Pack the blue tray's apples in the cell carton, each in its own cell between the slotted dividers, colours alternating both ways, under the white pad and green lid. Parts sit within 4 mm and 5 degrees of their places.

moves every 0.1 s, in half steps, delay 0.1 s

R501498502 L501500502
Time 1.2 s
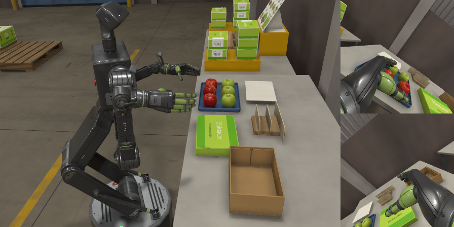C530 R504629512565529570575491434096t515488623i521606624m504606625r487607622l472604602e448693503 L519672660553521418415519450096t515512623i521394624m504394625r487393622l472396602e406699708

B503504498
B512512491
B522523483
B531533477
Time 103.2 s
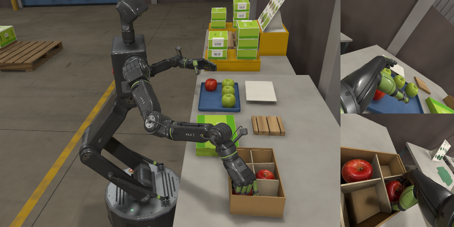C530 R553693449500600500561500421044t516507625i515587626m507545562r490543556l478542551e479662514 L543672678543521412410518461096t515512623i521394624m504394625r487393622l472396602e438699738

R499486502t500498500i500502500 L506470594500478500500
R499472502i500501500 L504468595500478500500
R498450501t499499500i500502500m500498512r500497510l501497509 L502468596500478500500
R499434502t499507500i500495500m500498510r500498509l501497507 L497468595500476500500
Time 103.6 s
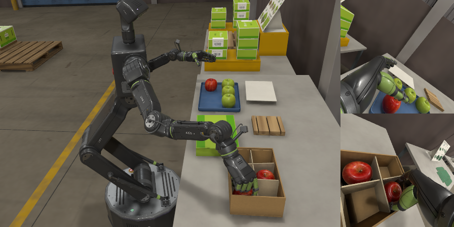C530 R553689449500600500561500421046t516506625i515588626m507545563r490543556l478542551e480661514 L545665698557522421418519446096t515512623i521394624m504394625r487393622l472396602e433696742

R499414504t499498499i500502499m500500506r500499506l500499504 L493470594500476500500
R503408511498498499500i500502499m499501503r500500502l500500502 L491470593500478500500
R511422543491490492500r500500502e493504498 L486468592499478498500
R518450578486482488500 L484470593499476498500
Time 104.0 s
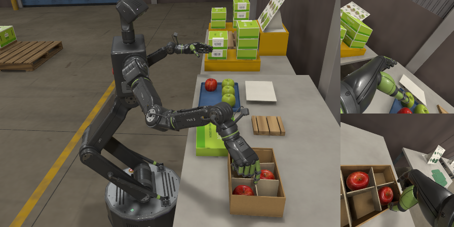C530 R554671451502600498562498422047t515505624i515590625m506544573r490540564l478539558e482653512 L544659719570522432428519433096t515512623i521394624m504394625r487393622l472396602e428692745

R521474596483480484500m500500501 L480470592500476500500
R523486604482478481500 L477468591500476500500
R522492608483478480500 L474470587500478500500
R521494609483476480500 L473472582500480500500e481486506
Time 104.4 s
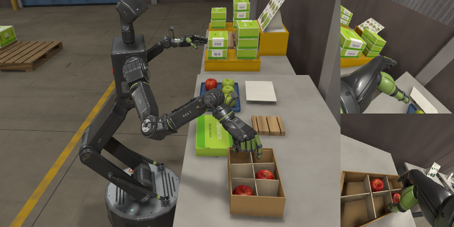C530 R560666472516598486573479435049t515503624i515590625m506544574r490540566l478539559e476666514 L540652740581521445442519421096t515512623i521394624m504394625r487393622l472396602e424690747

R521494609485476477500 L482484551500486500500e487490504
R518494607487476477500 L495494518e496498501
R518498607487476477500 Le502502499
R518498607487476477500
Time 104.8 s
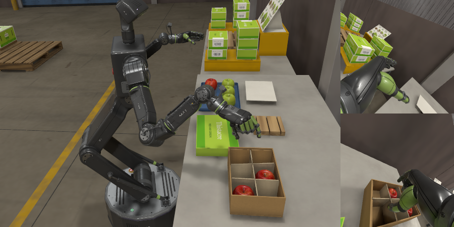C530 R565664496535591479578459452049t515503624i515590625m506544574r490540566l478539559e472679521 L537649749585522452448519417096t515512623i521394624m504394625r487393622l472396602e421688748

R516498606489476476500
R514498607490476474500
R512498607490476474500
R509498606492476475500
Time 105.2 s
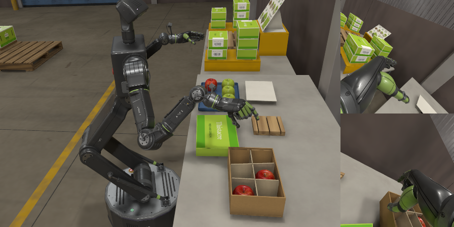C530 R569664520556580479575440471049t515503624i515590625m506544574r490540566l479539559e468690529 L537649749585522452448519417096t515512623i521394624m504394625r487393622l472396602e421688748

R507500606493476477500
R507500606494474481500
R507500605498474486500
R504500603499476490500
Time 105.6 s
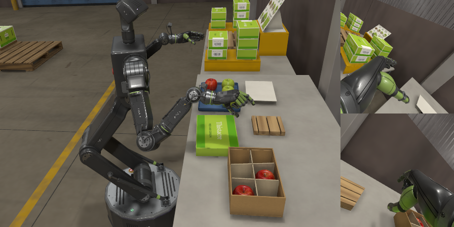C530 R571663545571569488568428488049t515503624i515590625m506544574r490540566l479539559e465698538 L537649749585522452448519417096t515512623i521394624m504394625r487393622l472396602e421688748

R503500606500476492500
R503502606501474496500
R501500606500474500500
R498500605499474504500
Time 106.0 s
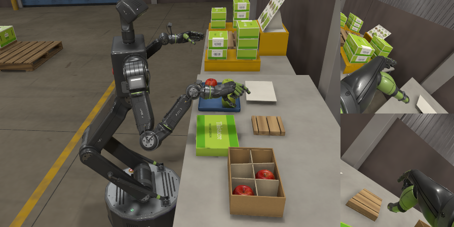C530 R571663569575566501566425501049t515503624i515590625m506544574r490540566l479539559e467702545 L537649749585522452448519417096t515512623i521394624m504394625r487393622l472396602e421688747

R497500606500474508500
R497502606500474513500
R494500604496474516500
R492500605496474520500
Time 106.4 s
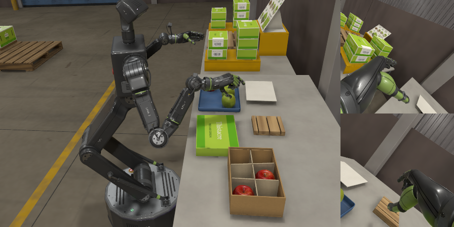C530 R570664593569571514570430515049t515503624i515590625m506544574r490540566l479539559e476702549 L537649749585522452448519417096t515512623i521394624m504394625r487393622l472396602e421688747

R490500605495476525500
R488502606491476526500
R486502607489474526500
R484502607489474526500
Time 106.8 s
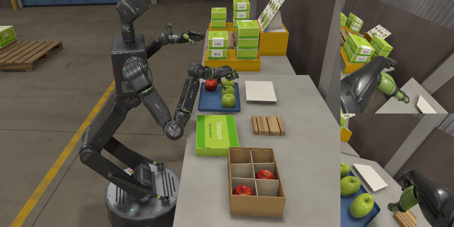C530 R567666617551584520577445533049t515503624i515590625m506544574r490540566l479539559e493698558 L537649749585522452448519417096t515512623i521394624m504394625r487393622l472396602e421688747

R482502606489474524500
R480502606489474524500
R478502607486476523500e562450554
R476502606486476521500e565432535
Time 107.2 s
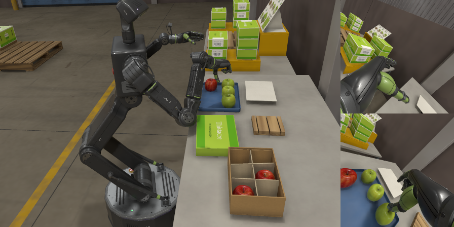C530 R563667641530593519578464552049t515503624i515590625m506544574r490540566l479539559e508690573 L537649750585522452448519416096t515512623i521394624m504394625r487393622l472396602e421688747

R475504602486476521500e562422531
R473506604484476522500e557418537
R471508605483476520500e550414548
R470510601485478519500e534428565
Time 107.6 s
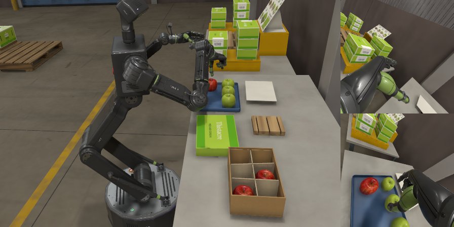C530 R557670664511599509571485569049t515503624i515590625m506544574r490540566l479539559e522673581 L537649749585522452448519417096t515512623i521394624m504394625r487393622l472396602e422688747

R474524585488480516500e512464567
R479536563491484511500
R487524533495492506500
hold
